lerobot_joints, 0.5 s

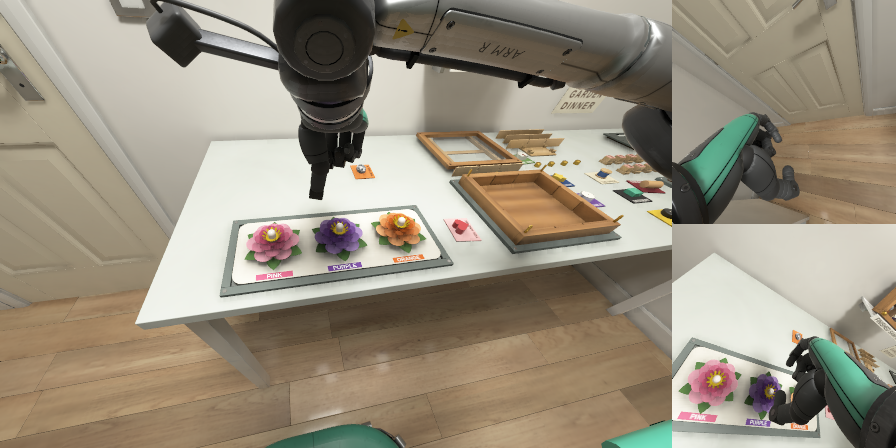R joints 125 35 -84 120 -105 103 -84, 480 -55 969, 0 0 -100, 97 -26 0, 25, tips 16 19 106, 17 74 108, 7 43 74, -10 40 66, -21 39 59. L joints 106 106 -67 83 84 -75 6, 400 699 972, 1 -1 -100, -86 -51 0, 24, tips 17 -20 107, 16 -74 108, 6 -43 75, -10 -40 66, -22 -39 59. Torso joints 130. Base. Head -11 30. Camera 211 -17 1163, 68 -16 -72, -18 -98 5
{"right_j1.pos": 125.0, "right_j2.pos": 35.0, "right_j3.pos": -84.0, "right_j4.pos": 120.0, "right_j5.pos": -105.2, "right_j6.pos": 102.6, "right_j7.pos": -84.3, "right_grip.pos": 26, "right_thumb_x.pos": 16.3, "right_thumb_y.pos": 19.1, "right_thumb_z.pos": 105.9, "right_index_x.pos": 16.6, "right_index_y.pos": 74.2, "right_index_z.pos": 107.9, "right_middle_x.pos": 6.5, "right_middle_y.pos": 43.4, "right_middle_z.pos": 74.0, "right_ring_x.pos": -9.6, "right_ring_y.pos": 40.0, "right_ring_z.pos": 66.3, "right_little_x.pos": -21.0, "right_little_y.pos": 39.3, "right_little_z.pos": 59.3, "left_j1.pos": 106.4, "left_j2.pos": 106.2, "left_j3.pos": -67.5, "left_j4.pos": 82.6, "left_j5.pos": 83.8, "left_j6.pos": -75.2, "left_j7.pos": 6.3, "left_grip.pos": 25, "left_thumb_x.pos": 16.8, "left_thumb_y.pos": -19.7, "left_thumb_z.pos": 106.5, "left_index_x.pos": 16.5, "left_index_y.pos": -74.2, "left_index_z.pos": 107.7, "left_middle_x.pos": 6.5, "left_middle_y.pos": -43.1, "left_middle_z.pos": 74.5, "left_ring_x.pos": -9.7, "left_ring_y.pos": -40.0, "left_ring_z.pos": 66.0, "left_little_x.pos": -21.7, "left_little_y.pos": -39.0, "left_little_z.pos": 59.3, "t1.pos": 130.0, "forward.pos": 0.0, "left.pos": 0.0, "turn_left.pos": 0.0, "pan.pos": -10.9, "tilt.pos": 29.9}

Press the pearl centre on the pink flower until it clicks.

{"done": true}
